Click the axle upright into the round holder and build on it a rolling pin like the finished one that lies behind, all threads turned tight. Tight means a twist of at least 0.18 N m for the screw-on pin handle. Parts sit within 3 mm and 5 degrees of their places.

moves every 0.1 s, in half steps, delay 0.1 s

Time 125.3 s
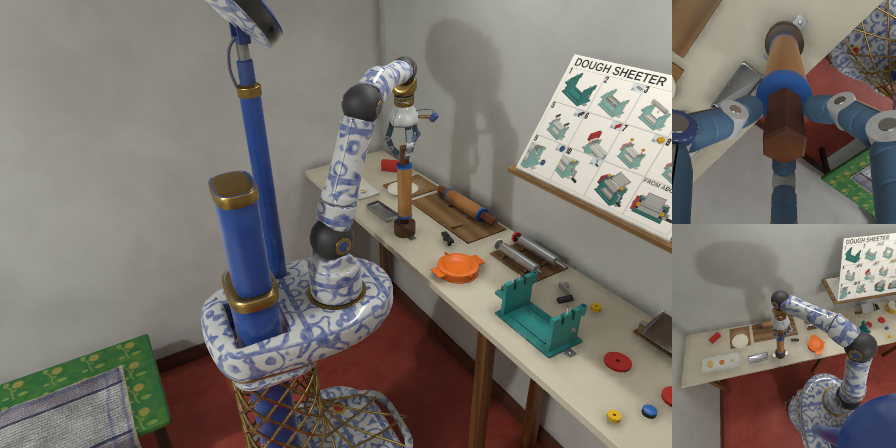C530 R544662629500600500421500439029t500478647i519511647m480512647e511598555

R500500500500530500500t500505500i496498500m504498500
R500500500500560500500t500502499i498499499m502498499
R500500500502590501500t500505497i492496496m507495496
R500500500502604501500t500509496i488493494m512492494
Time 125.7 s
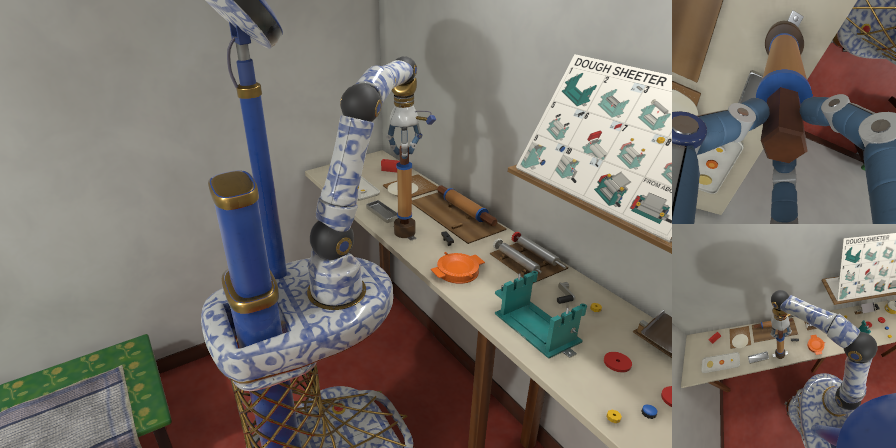C530 R544662629500600500401500486023t500481646i517509646m483510646e510597555

R501500498500606500500t500509496i487493493m512493494
R500498500499606502500
R500498500499606502500
R500498500500606500500
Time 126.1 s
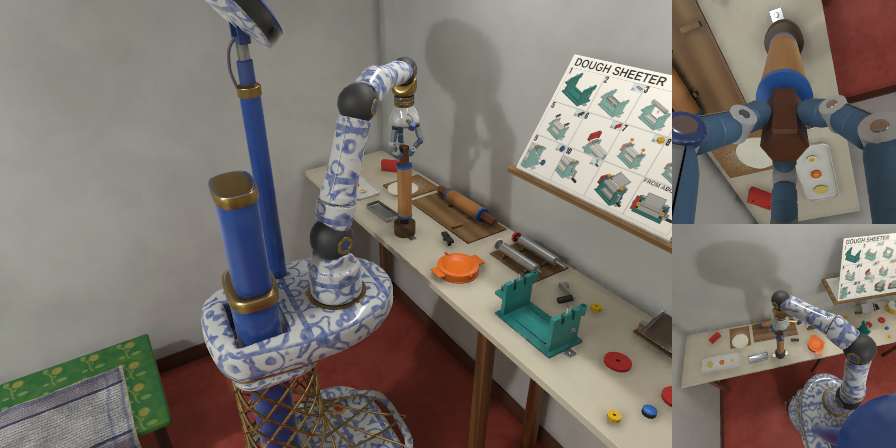C530 R544662629500600500416500554021t500482645i517509646m484510645e508597556

R500498500500606500500
R501498498500606500500
R500498500500606500500
R500498500500606500500
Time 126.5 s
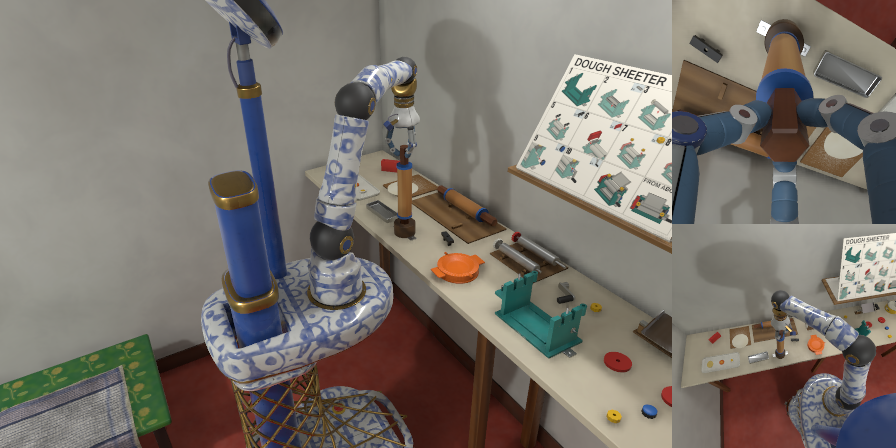C530 R544662629500600500480500598021t500482646i517509646m484510645e506597557

R500498500502606501500
R500498500502606501500
R500498500499606502500
R502498501499608502500
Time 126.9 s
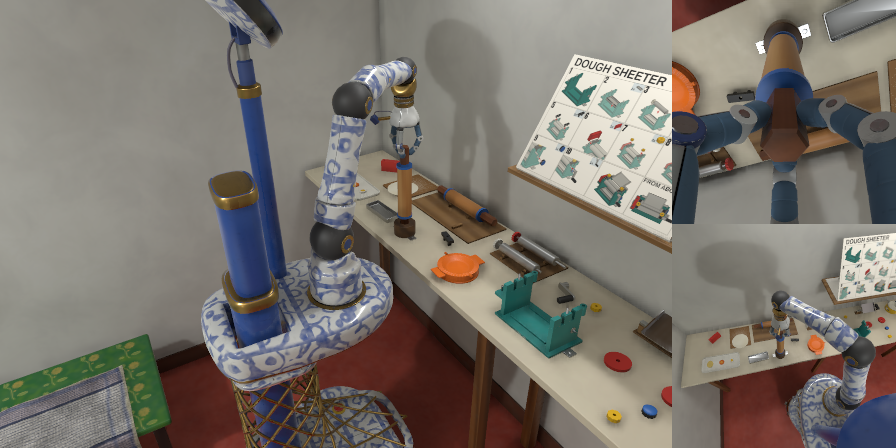C530 R544662629500600499565501576021t500482646i517509646m484510645e505597558

R500498500500608500500
R500498500500606500500i487496494m510493495
R500498500502606501500
R500498500502606501500
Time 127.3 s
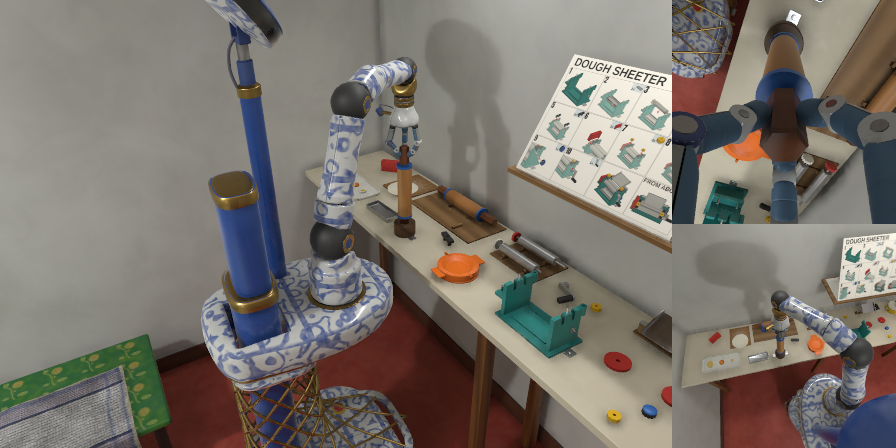C530 R544662629500600500599500516021t500481646i516509646m484509645e504597559

R501498498500606500500
R500498500500606500500
R500498500500606500500
R500498500500606500500
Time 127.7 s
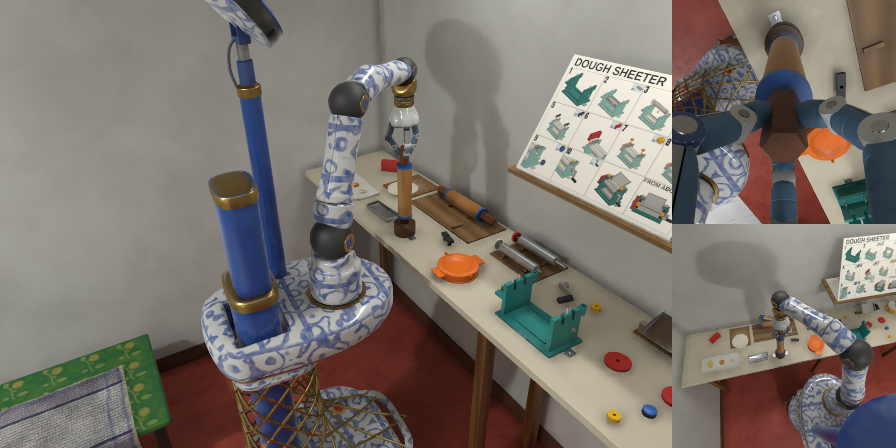C530 R544662629500600500580500440021t500481646i516509646m484509646e503597559

R500498500500606500500
R501498498500606500500
R501498498500606500500
R500498500500608500500
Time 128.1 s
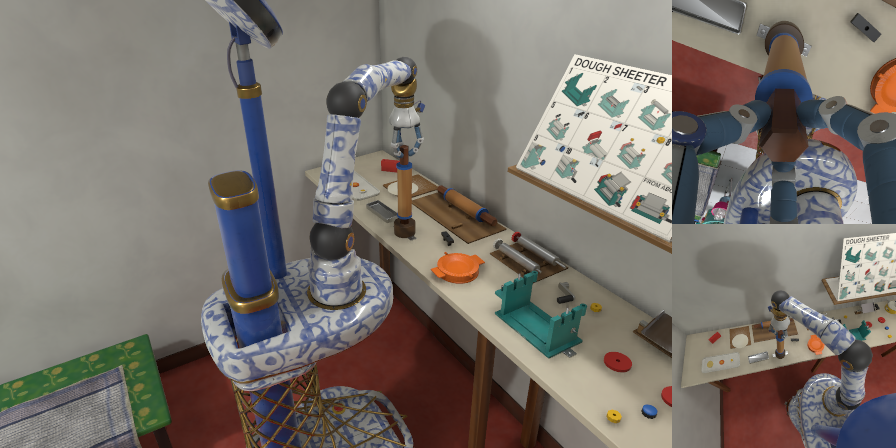C530 R544662629500600500512500401021t500481646i516509645m484509646e501597560

R500498500500600500500
R500498500500562500500
hold
hold
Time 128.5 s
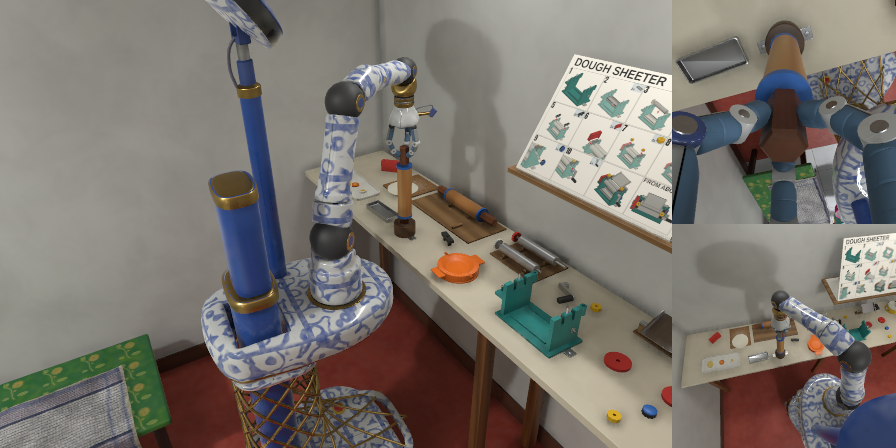C530 R544662629500600500465500406021t500481646i516509645m484509646e501597560

hold
R500498500500496500500t500504498i494497497m506497497
R500498500500492500500t500499500i500499500m501500500
R500498500500482500500i501500500m499500500
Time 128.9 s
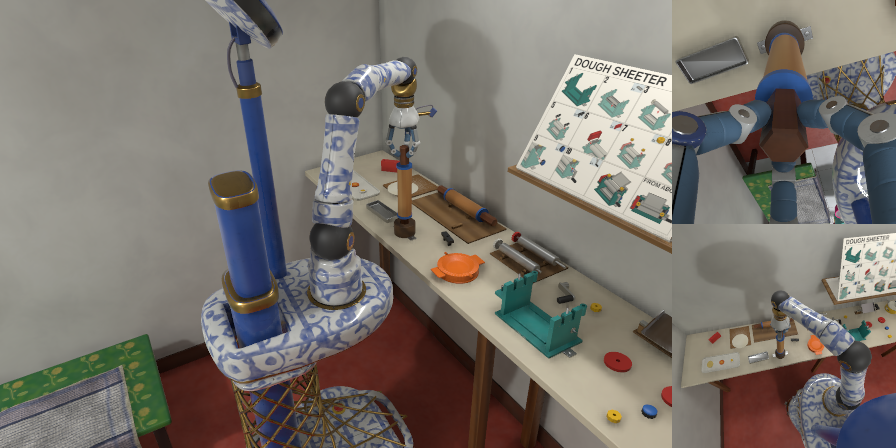C530 R544662629500600500468500405023t500481646i517510646m483509646e501597560

R501498498500470500500t500498500i501501500m499501500
R501500498500440500500t500498500i502501500m498501500
R500500500500410500500t500497500i502501500m498502500
R500500500500396500500
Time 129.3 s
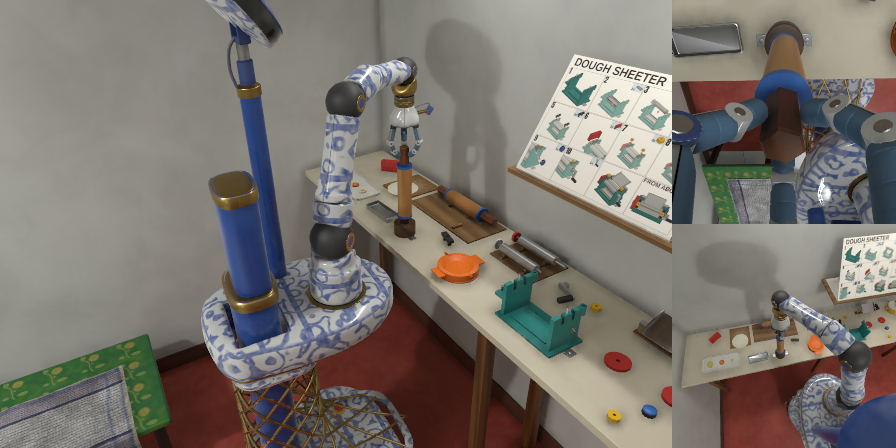C530 R544662629500600500511500401029t500478646i519511646m480510646e502597560

R500500500501394498500
R500500500501394498500i501500500
R500500500500394500500t500499500i502501500m499501500
R500500500500394500500
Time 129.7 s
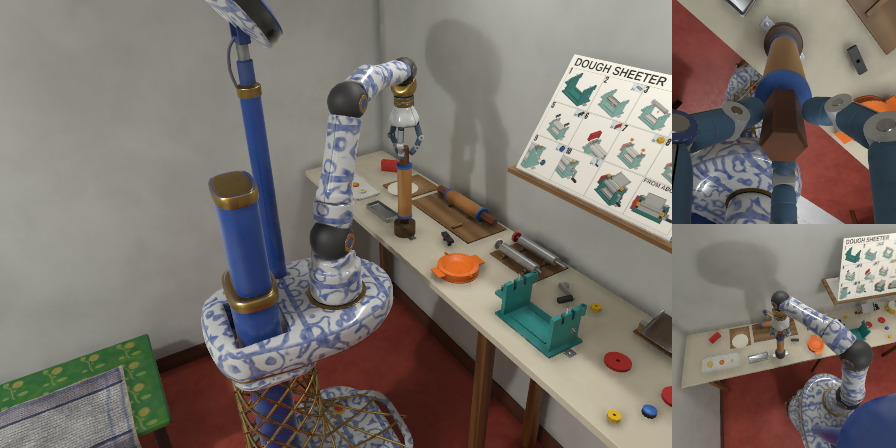C530 R544662629500600500579500439031t500476646i520512646m480512646e503597559

R500498500500394500500t500498500m499501500
R501498498500394500500
R501500498500394500500t500499501
R500500500500392500500
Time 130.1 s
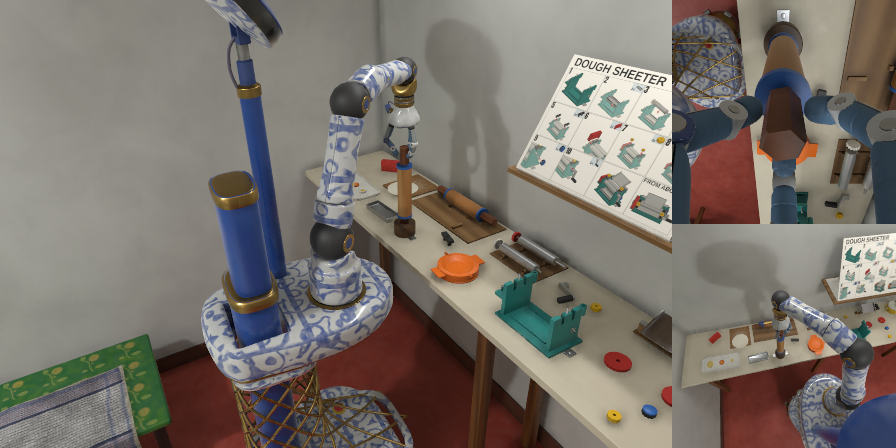C530 R544662629500600500599500515034t500475646i521512646m479512646e504597558

R500500500500394500500m499500500
R500500500500394500500
R500500500501394498500
R500500500501394498500
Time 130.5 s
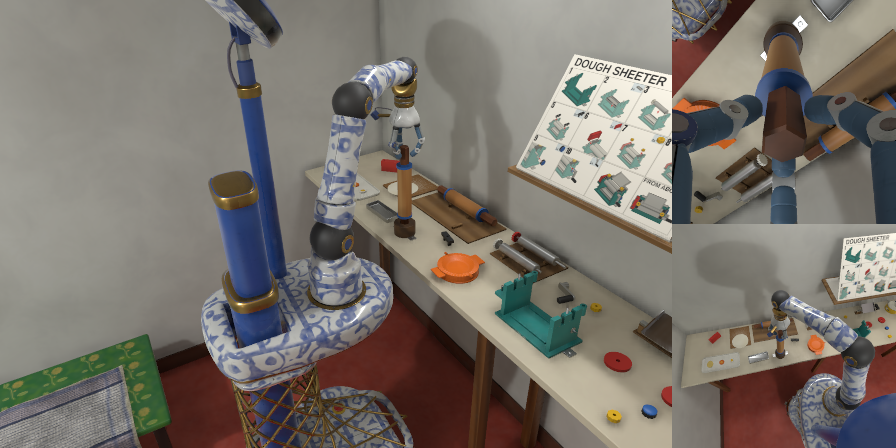C530 R544662629500600500557500582034t500475647i521512646m478512646e505597557

R500500500498394499500
R500500500498394499500
R500498500500394500500
R501498498500394500500
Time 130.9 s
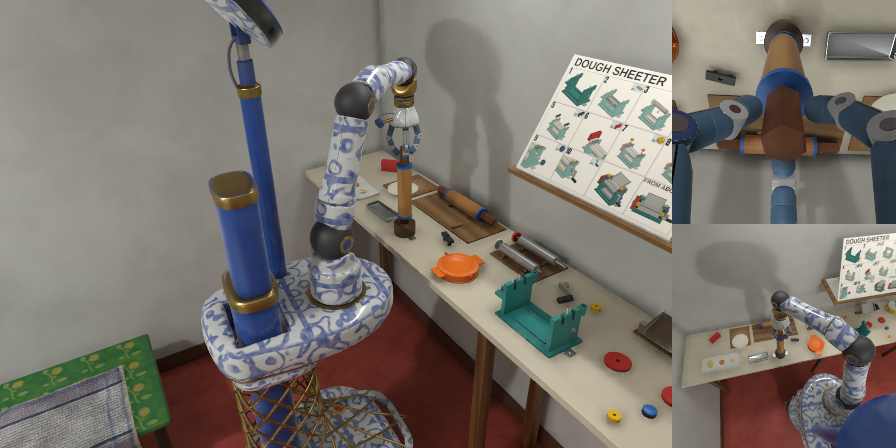C530 R544662629500600500481500598034t500475647i521512646m478512646e507597557

R501500498500394500500
R500500500500394500500
R500500500501394498500
R500500500501394498500
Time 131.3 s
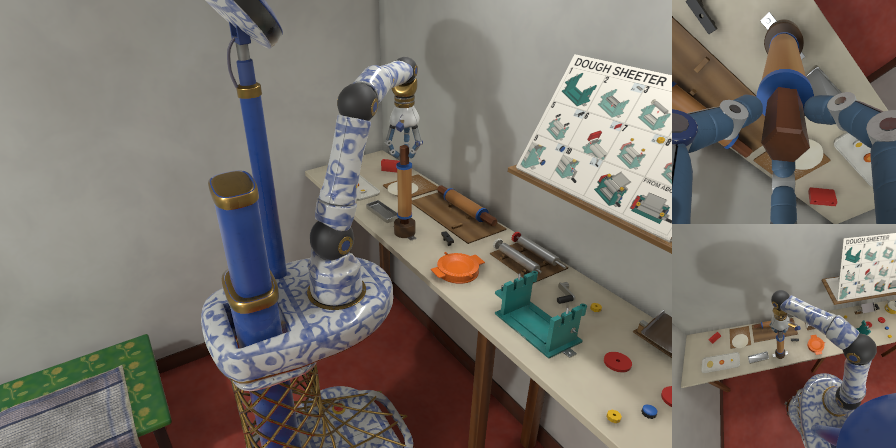C530 R544662629500600500416500554034t500475647i521512646m478512646e509597556

R500498500500394500500
R500498500498394499500
R500500500500394500500e501500498
R498500499500394500500
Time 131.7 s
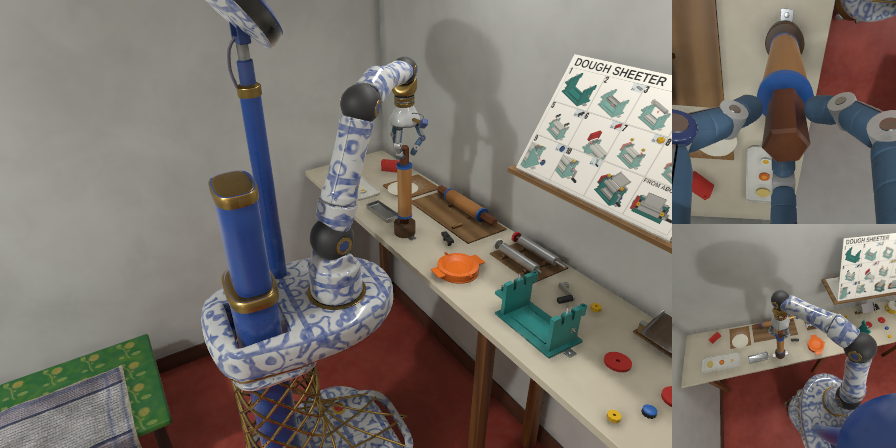C530 R544662629500600500406500467034t500475647i521512646m478512646e510597556

R498500499501400498500
R501500498501438498500
hold
hold
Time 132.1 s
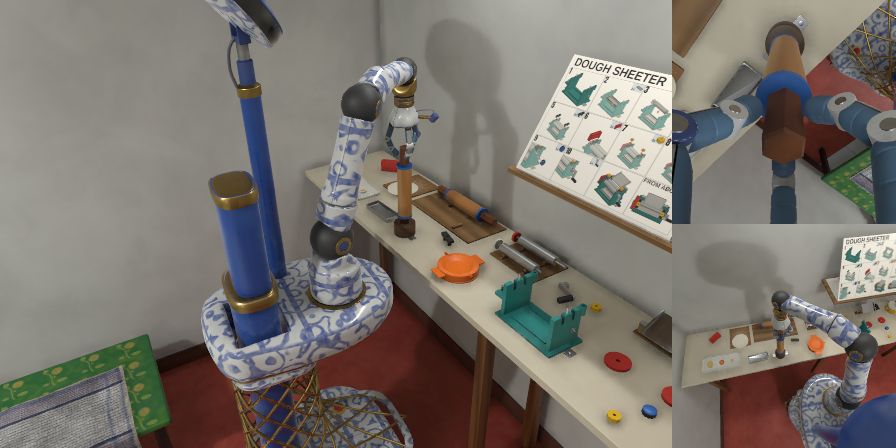C530 R544662629500600500424500435034t500475647i521512646m478512646e511597555

R500500500500500500500
hold
Rt500503500i499499501m502499501
R500500500500504500500t500506500i497498501m504498501
R500500500500510500500i496498500m504498500
R500498500500518500500t500506500i495497500m505497500
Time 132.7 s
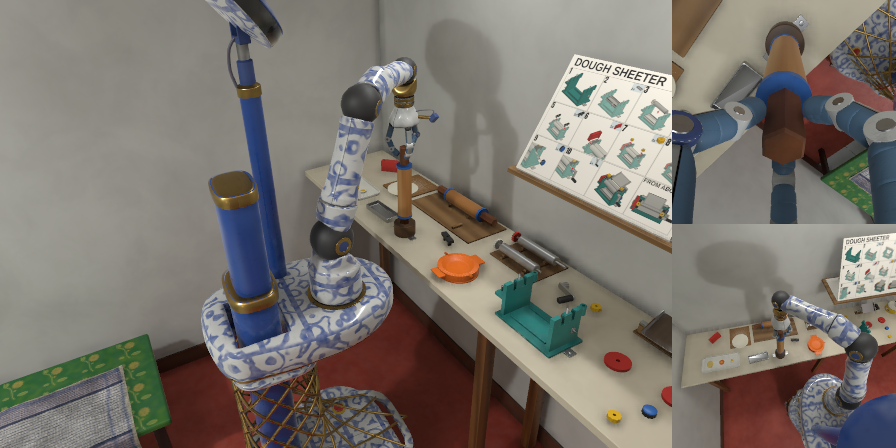C530 R544662629500600500422500437028t500479647i519511647m480512647e510597555

R500498500499530502500t500500499i495497499m501499499
R500500500499560502500t500504498i496498498m505497498
R500500500500590500500t500508496i491496495m510494495
R500500500500604500500t500511496i487494493m514492493
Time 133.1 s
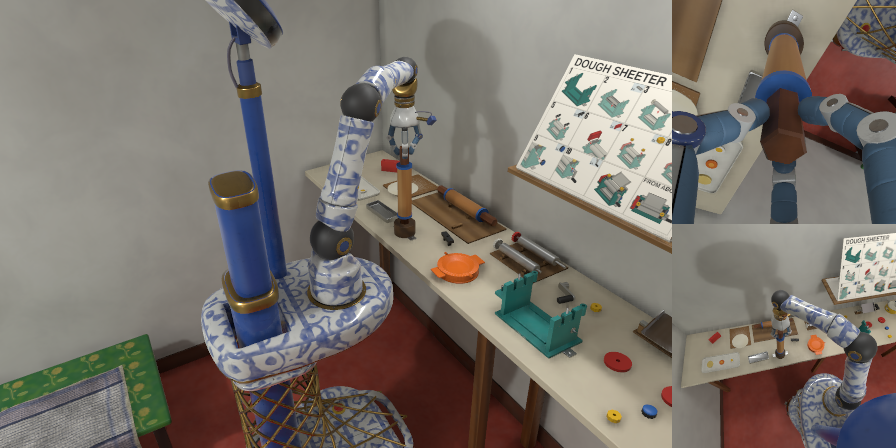C530 R544662629500600500401500486022t500482646i517509646m483511646e510597556

R500500500500608500500t500510496i487494493m513492493
R500498500500608500500
R500498500500608500500i487494494m511491494
R500498500500608500500
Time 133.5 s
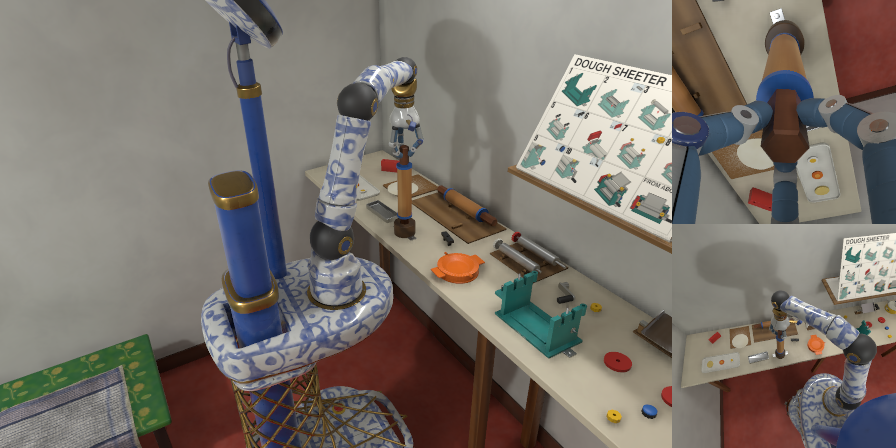C530 R544662629500600500422500563021t500482646i517509646m484511646e508597556

R500498500502608501500
R500498500502608501500
R502498501500608500500
R502498501499608502500
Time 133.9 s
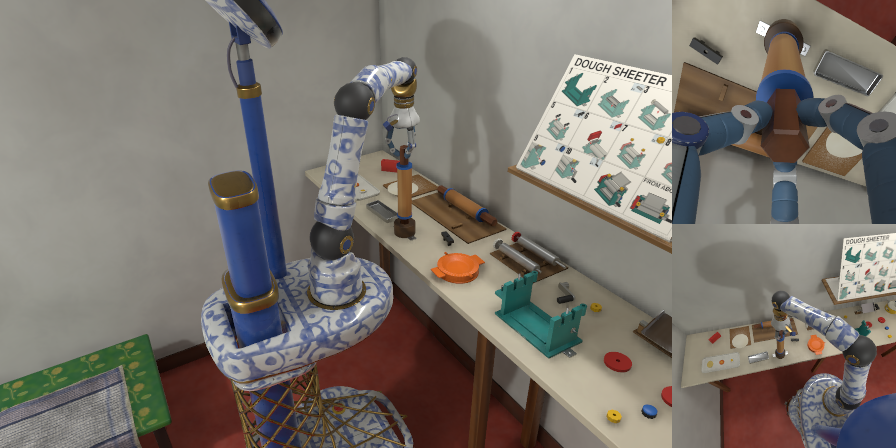C530 R544662629500600500482500598021t500482646i517508646m484510646e506597557

R502498501501608503500i486495493
R502498501500608500500
R500498500500608500500
R502500501500608500500
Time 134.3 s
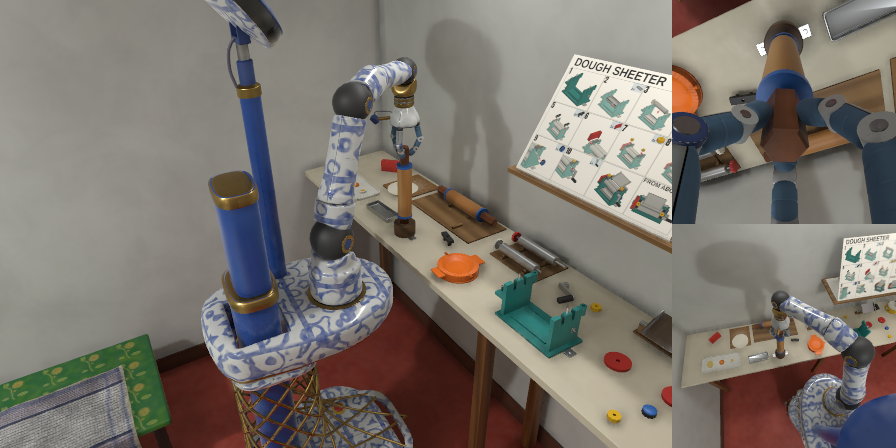C530 R544662629500600500560500580021t500482646i517508646m484510646e505597558

R503498499500608500500
R502498501500608500500
R503498499500608500500
R501498498500608500500i486496494m510491494
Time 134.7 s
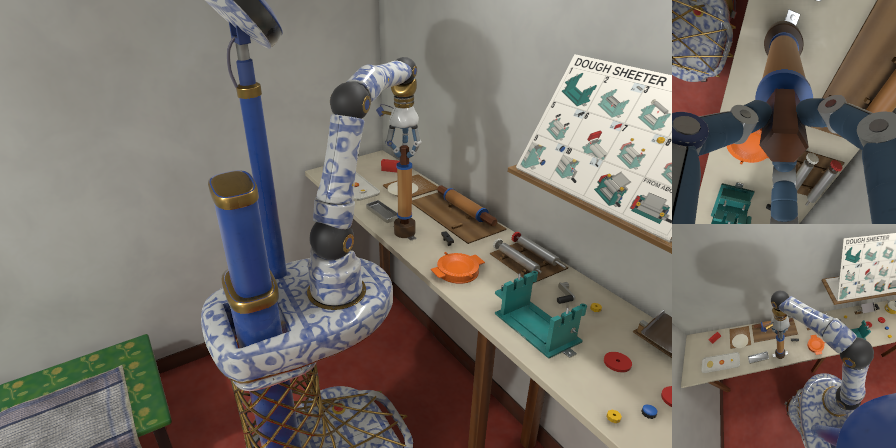C530 R544662629500600499600500501021t500482646i517508646m484510646e504597559

R501498498500608500500
R503498499500608500500
R501498498500608500500
R501498498500608500500
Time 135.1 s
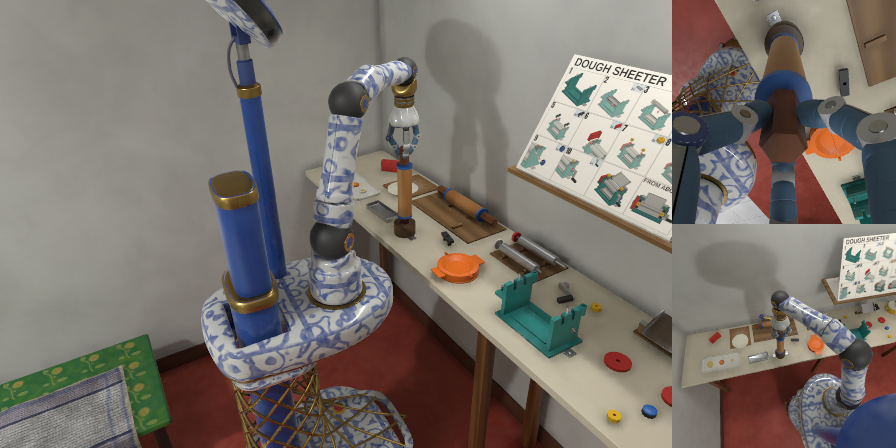C530 R544662629500600500569500428021t500482646i516509646m483509646e503597560

R501500498500608500500
R501500498500608500500
R500498500500608500500
R500498500500608500500i488495494m512493494
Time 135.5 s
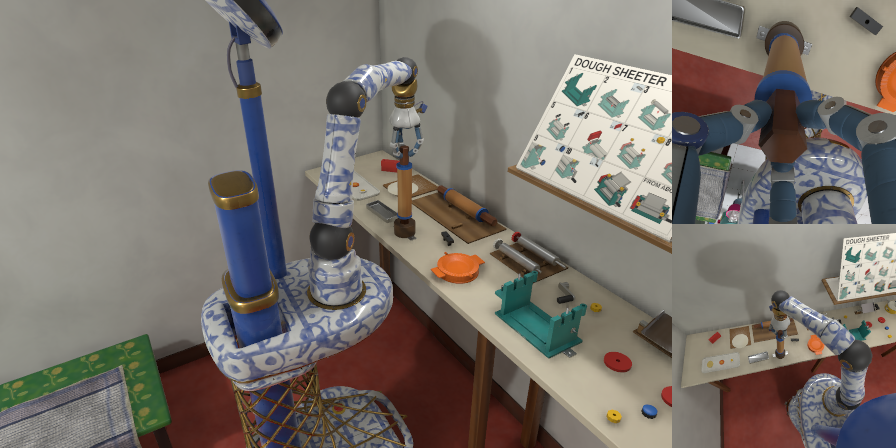C530 R544663629500600500495500400021t500482646i515509646m483509646e501597560

R500500500500600500500
R498498499500562500500
R500498500500522500500
hold
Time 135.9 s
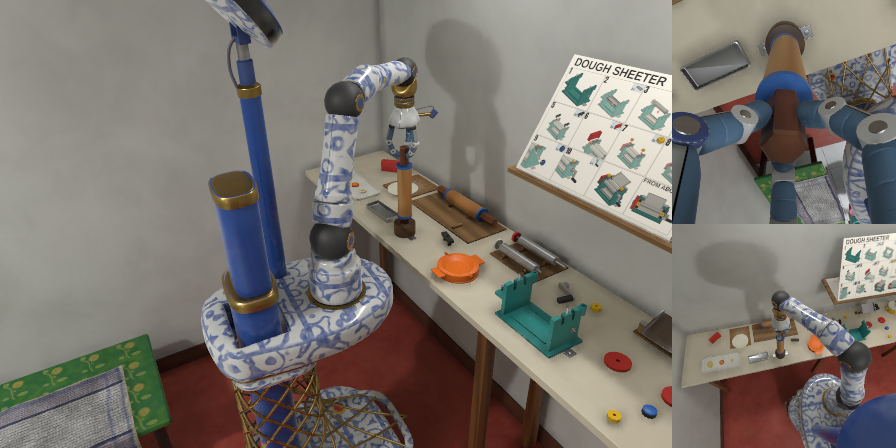C530 R544663629500600500458500409021t500482646i516509646m483509646e500597560

hold
R500498500500496500500t500507497i491496496m509494496
R500498500500490500500t500502499i497498499m503498499
R500500500500482500500t500499500i501500500m499500500
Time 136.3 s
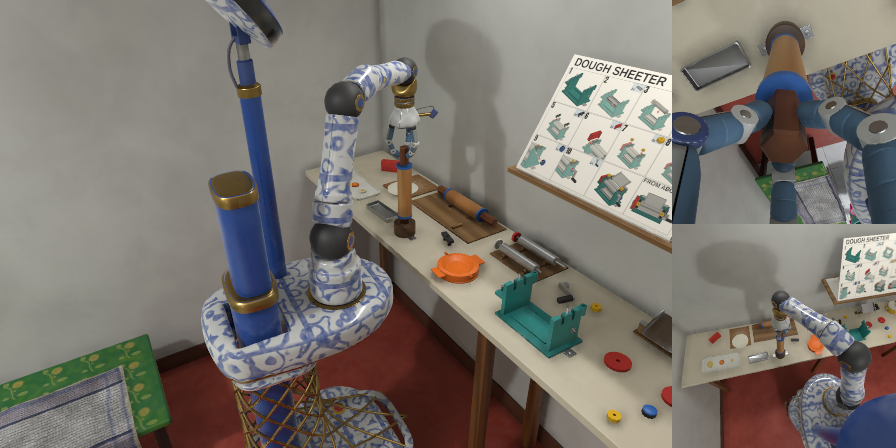C530 R544662629500600500462500407023t500481646i516510646m482510647e501597561

R498500499500472500500t500499500i501500500m499501500
R498500499500442500500t500498500i502501500m499501500
R500500500500410500500t500498500m498502500
R501500498501398498500t500497499i503501499m497502499
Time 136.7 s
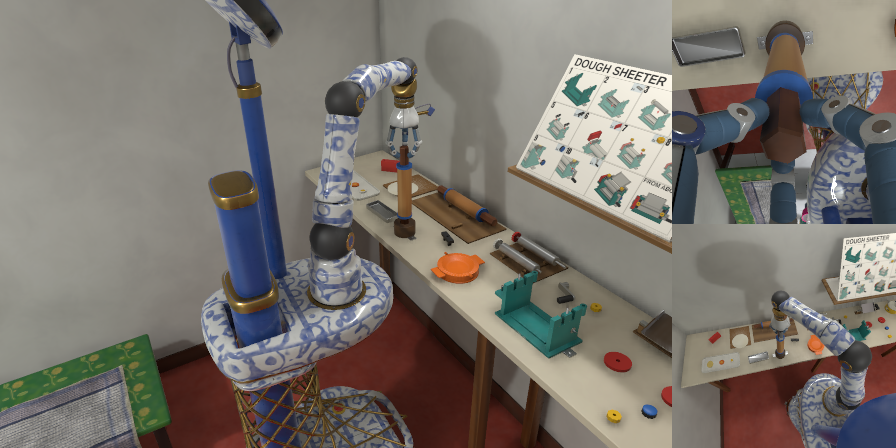C530 R544663629500600500503500400028t500479647i518512646m480511647e501597560

R500500500501396498500t500497499i503501499m497502499
R500498500500394500500m499501500
R500498500498394499500t500498500
R501500498501396498500t500499501i501500501
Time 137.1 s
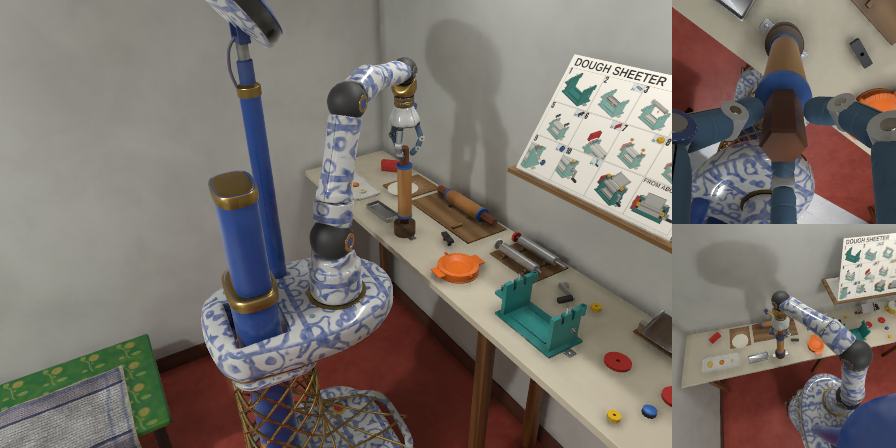C530 R544662629500600500574500432033t500476646i521512646m478512646e503597559

R501500498500396500500i501500501
R500500500500394500500
R499500502500394500500
R500498500500396500500
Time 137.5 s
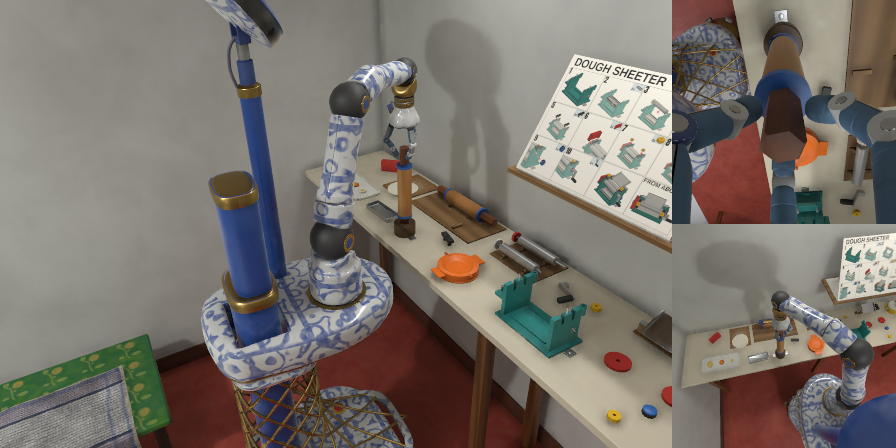C530 R544663629500600500600500505034t500475647i522513646m478512646e504597558

R501498498500396500500
R500500500500394500500
R500500500501394498500
R500500500501396498500
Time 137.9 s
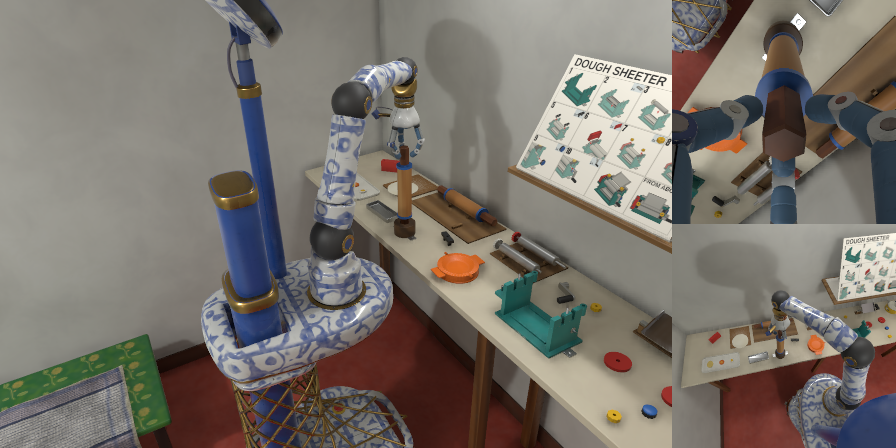C530 R544662629500600500566500575034t500475647i522513646m478512646e505597558

R501500498498396499500
R500500500498394499500
R499500502500394500500
R500500500500396500500
